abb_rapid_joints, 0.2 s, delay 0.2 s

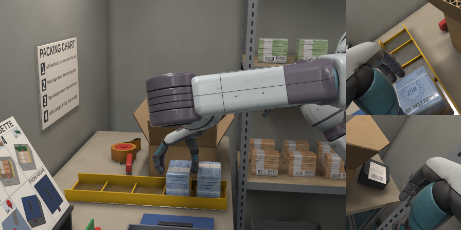R joints 6 21 41 139 21 -92 9, 439 -552 206, 20 -12 -97, 85 -47 24, 40, tips 21 28 153, 30 88 155, 6 88 154. L joints 97 30 -105 119 41 -89 111, 599 7 115, -1 0 -100, -96 -28 1, 88, tips 22 -4 154, 30 -113 155, 6 -113 155. Torso joints 542. Base. Camera 107 1297 660, 36 -90 -25, -93 -37 1
T_ROB_R: MoveAbsJ [6.3,20.5,40.6,138.5,21.0,-92.5,9.1], vmax, fine, tool0;
T_ROB_R: g_MoveTo 40.1;
T_ROB_R: Set_thumb [21.4,27.9,153.2];
T_ROB_R: Set_index [29.7,88.4,154.9];
T_ROB_R: Set_middle [5.9,88.5,154.5];
T_ROB_L: MoveAbsJ [96.7,30.2,-105.1,118.5,41.4,-89.4,111.1], vmax, fine, tool0;
T_ROB_L: g_MoveTo 88.4;
T_ROB_L: Set_thumb [21.5,-4.2,153.7];
T_ROB_L: Set_index [29.7,-112.7,154.8];
T_ROB_L: Set_middle [5.6,-113.1,154.6];
Set_torso [541.6];
Set_base [0.0,0.0,0.0];

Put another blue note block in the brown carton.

T_ROB_R: g_MoveTo 40.0;
T_ROB_R: Set_thumb [21.4,28.0,153.2];
T_ROB_R: Set_index [29.7,87.7,155.0];
T_ROB_L: MoveAbsJ [96.7,30.2,-105.1,118.7,41.3,-89.5,111.3], vmax, fine, tool0;
T_ROB_L: g_MoveTo 87.0;
T_ROB_L: Set_thumb [20.7,-4.4,153.2];
T_ROB_L: Set_index [29.7,-110.7,154.9];
T_ROB_L: Set_middle [5.6,-110.2,154.6];
